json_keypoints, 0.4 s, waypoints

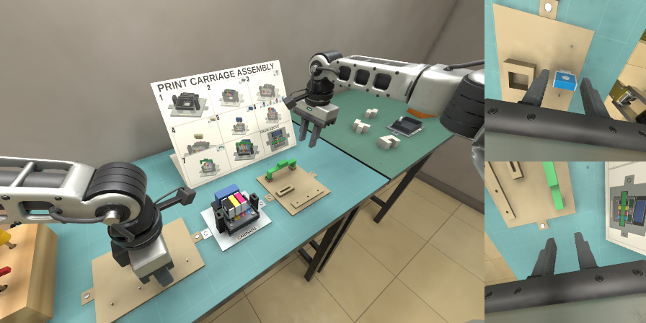R 546 -366 101, -1 0 -100, 96 27 -1, 30. L 327 71 45, 0 0 -100, -96 -27 0, 50. Base. Camera 121 -26 448, 73 -23 -65, -30 -95 0
{"right": {"points": [546.7, -365.8, 221.1, 521.9, -372.6, 101.3, 569.8, -359.3, 100.9]}, "left": {"points": [327.8, 71.0, 165.0, 293.6, 61.5, 45.1, 360.9, 80.1, 44.8]}, "base": [0.0, 0.0, 0.000]}

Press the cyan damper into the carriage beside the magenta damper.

{"right": {"points": [546.7, -365.9, 221.0, 521.9, -372.7, 101.2, 569.8, -359.3, 100.8]}, "left": {"points": [327.6, 71.1, 162.1, 293.4, 61.6, 42.2, 360.7, 79.9, 41.9]}, "base": [0.0, -0.1, 0.000]}
